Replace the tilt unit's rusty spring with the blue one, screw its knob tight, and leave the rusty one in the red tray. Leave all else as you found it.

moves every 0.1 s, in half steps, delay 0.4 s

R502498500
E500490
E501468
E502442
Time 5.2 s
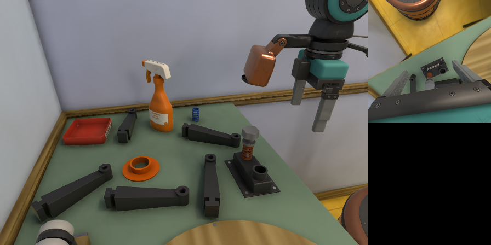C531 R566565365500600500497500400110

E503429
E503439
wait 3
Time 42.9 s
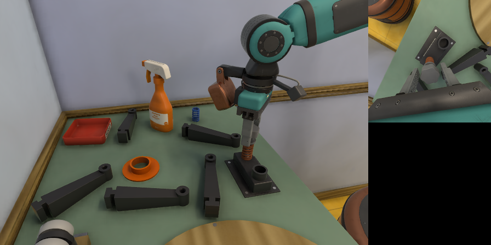C531 R540584373500600500425500434054

R500498500500646500500
R500498500500646500500
R502498500500646500500
R502498499500646500500
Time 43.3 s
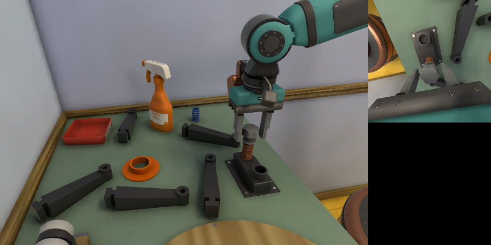C531 R540584372500600500400500501054

R503496500500646500500
R503496500500620500500
R502498501500576500500
hold
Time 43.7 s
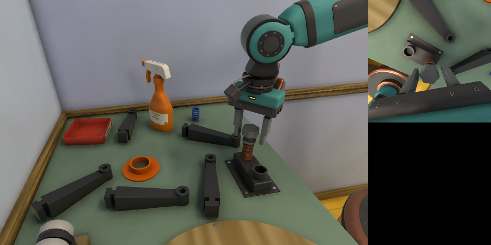C531 R540584372500600500434500575054

hold
R502498500500500500460
R502496500500500500460
R502496498500500500460
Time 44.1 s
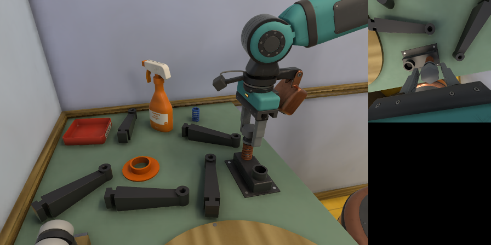C531 R540584373500600500481500598054

R502496498500500500490
R502496498500474500490
R502496500500430500490
R502496500500388500500
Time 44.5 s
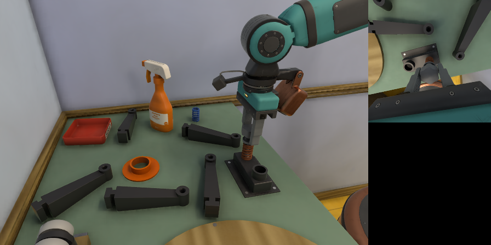C531 R540584373500600500482500598040

R502494501500364500500
R501494498500356500500
R501494498500354500500
R502492499500354500500
R502492499500354500500
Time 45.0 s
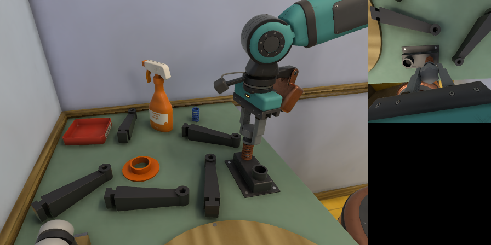C531 R540584373500600500445500584040

R502492499500354500500
R502492498500354500500
R502492498500354500500
R503492499500354500500
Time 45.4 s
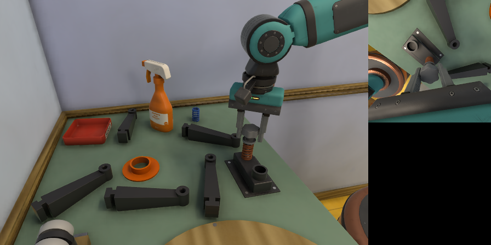C531 R540584373500600500400500506040

R503492499500354500500
R503492500500354500500
R503492498500354500500
R504492499500354500500
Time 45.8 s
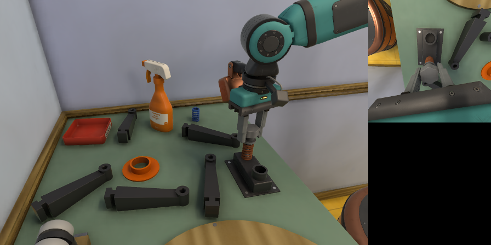C531 R540584373500600500429500430040

R504492499500354500500
R504492500500354500500
R502492501500354500500
R503492499500354500500
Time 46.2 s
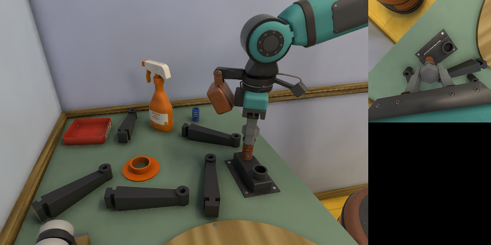C531 R540584372500600500505500400040

R503492500500354500500
R503492500500354500500
R503492501500354500500
R502492499500354500500
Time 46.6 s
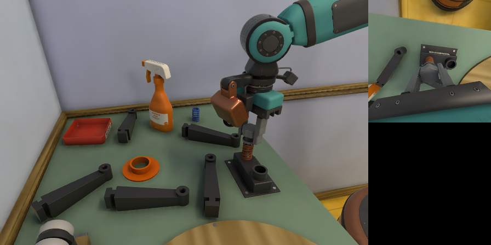C531 R540584372500600500570500429040

R502492500500354500500
R502492500500354500500
R502492501500354500500
R502492501500354500500
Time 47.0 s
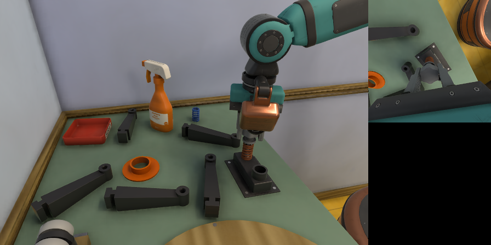C531 R540584372500600500599500514040

R503494500500378500500
R500498500500424500500
R502498499500466500500
hold
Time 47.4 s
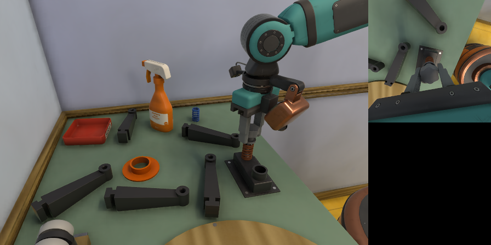C531 R540583372500600500564500577040

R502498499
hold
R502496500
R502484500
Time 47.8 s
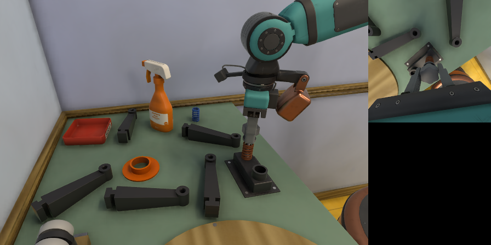C531 R540583372500600500525500597040

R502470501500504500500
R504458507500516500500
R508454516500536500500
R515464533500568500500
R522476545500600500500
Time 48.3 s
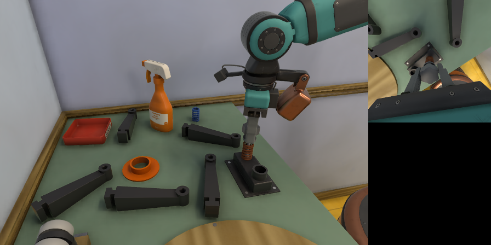C531 R540581372500600500525500597040

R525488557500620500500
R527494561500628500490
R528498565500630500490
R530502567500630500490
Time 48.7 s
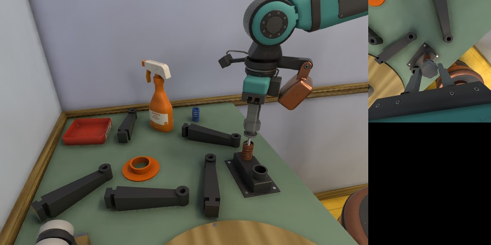C531 R542575377500600500554500584039

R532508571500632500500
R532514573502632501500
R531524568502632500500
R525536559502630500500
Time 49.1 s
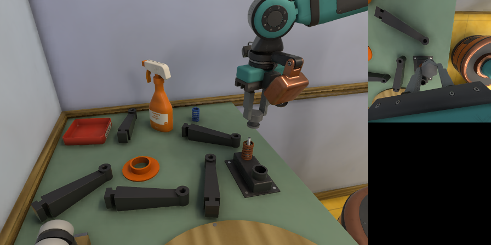C531 R546575387500600500597500526039

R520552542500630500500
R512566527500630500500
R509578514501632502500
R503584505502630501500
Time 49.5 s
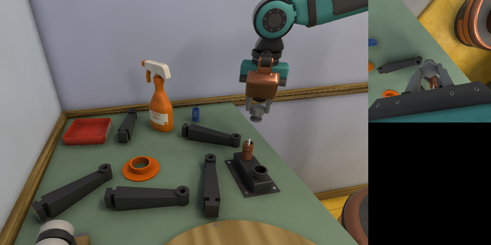C531 R551579399500600500588500452039

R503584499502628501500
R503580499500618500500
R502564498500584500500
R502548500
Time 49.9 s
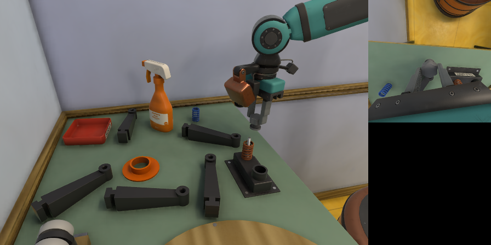C531 R552593402500600500523500403039

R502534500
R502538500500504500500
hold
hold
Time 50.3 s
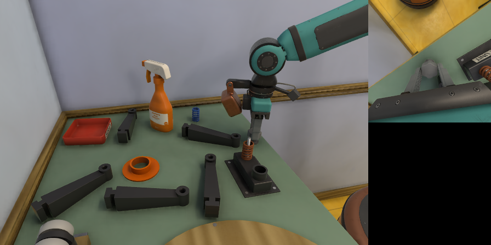C531 R552601402500600500479500402039

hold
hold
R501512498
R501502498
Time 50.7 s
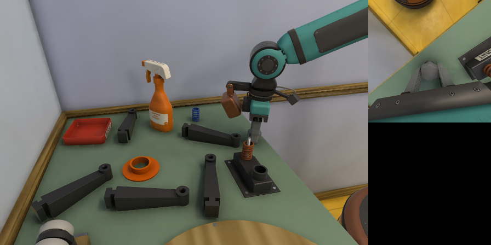C531 R552603402499600500477500403039

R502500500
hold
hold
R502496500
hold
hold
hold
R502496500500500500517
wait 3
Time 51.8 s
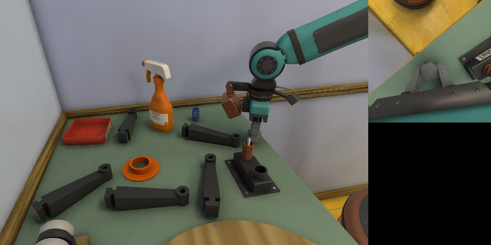C531 R552603402500600500477500403039

hold
R501482498
R501460498500500502496
R499436486502496510500
R493422473503494522500
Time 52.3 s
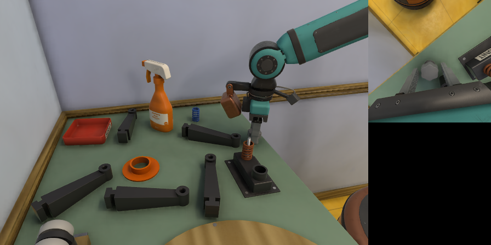C531 R552603402500600500477500403056

R488430449504488536500
R482448430506486546500
R480468414507484552500
R479480408508484555500
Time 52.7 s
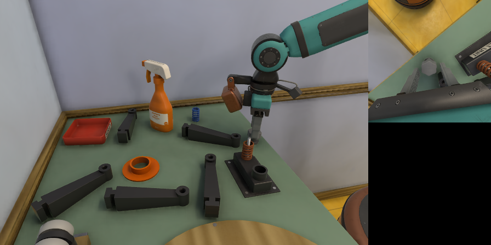C531 R552595401496600501478500402052

R477484406507484558500
R478486410508484557500
R475498422505486548500
R472512438503488538500
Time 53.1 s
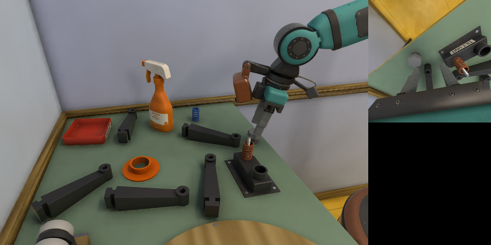C531 R548588388469595503487499401052

R467532460502492524500
R465548478
R470552491
R474548497
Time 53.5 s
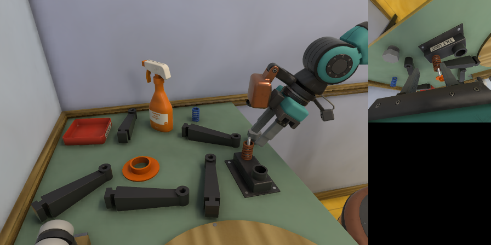C531 R544588374442581503496500400052

R484532501
R492518500500500500460
R500506500500500500460
R502504500500500500460
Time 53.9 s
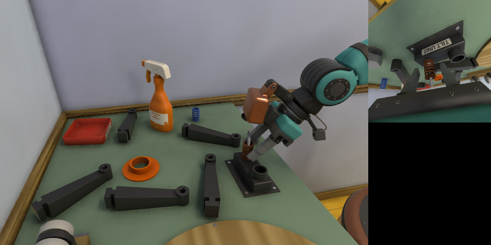C531 R539596372439579502497500400052

R502504500500500500490
R502504500500500500490
R502504500500500500490
hold
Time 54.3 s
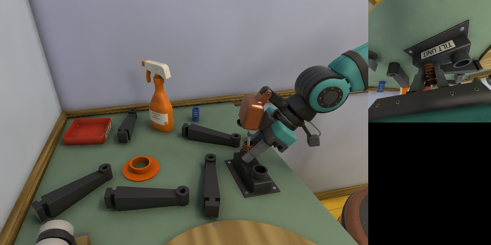C531 R538598372439579502497500400025

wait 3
R502484500
R502462500
R500428500
R502402500
R498392500
R488396500
R458422505500506500500
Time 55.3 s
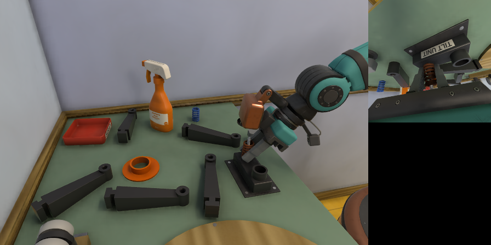C531 R538595372439579502497500400025

R426450512500510500500
R395478518500514500500
R377492521500516502500
R371498522502516504500
